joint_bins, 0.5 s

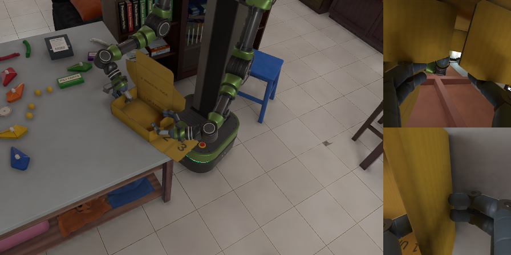R joints 4 12 78 55 -92 88, 541 -125 769, 1 26 -97, -1 -97 -26, 6, tips 0 -14 126, 12 10 126, -12 10 126. L joints 15 8 67 87 -64 169, 545 107 836, -1 -99 -12, 99 0 -12, 59, tips 0 39 146, 12 -37 146, -12 -37 147. Torso joints 619. Base. Camera 1216 702 1886, -54 -34 -77, -62 78 9

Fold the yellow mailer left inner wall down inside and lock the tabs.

128 128 125 128 130 125 0 128 128 128 128 128 128 128 128 128 128 128 128 128 128 128 119 128 127 127 128 127 129 128 128 128 128 128 128 128
